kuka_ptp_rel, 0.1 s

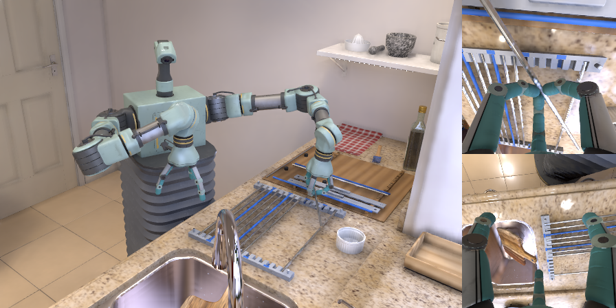R joints 96 28 -71 110 -130 140 134, 428 -107 439, -1 0 -100, 22 97 0, 142, tips 0 -82 147, 71 41 147, -71 41 147. L joints 110 55 -117 89 -102 99 56, 499 373 322, -9 -7 -99, 53 84 -11, 4, tips 0 15 132, 7 -4 132, -7 -4 132. Torso joints 370. Base. Camera 1557 -613 1128, -78 47 -42, 50 86 2

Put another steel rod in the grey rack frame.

L: PTP_REL {A1 -0.80, A2 -2.97, A3 0.71, A4 -1.33, A5 0.77, A6 0.02, A7 -2.98}
L: GRIP(0.0)
